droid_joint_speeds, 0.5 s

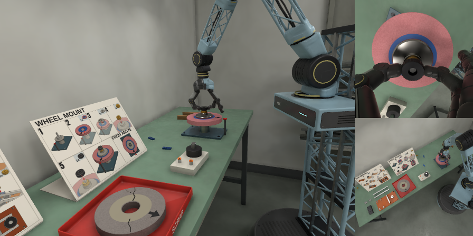R joints 0 27 -35 125 26 35 126, 501 -258 144, -1 0 -100, -100 0 1, 36, tips 0 -33 158, 30 95 176, 0 27 160, -30 94 177. Torso joints 556. Camera 636 943 439, 2 -96 -27, -100 0 -6

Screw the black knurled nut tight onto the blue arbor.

[-0.03, 0.02, -0.05, -0.01, 0.04, 0.02, 0.03, 0.86, 0.000, 0.000, 0.000, 0.000, 0.000, 0.000, 0.000, 0.000, 0.000, 0.000, 0.000, 0.000, 0.000]
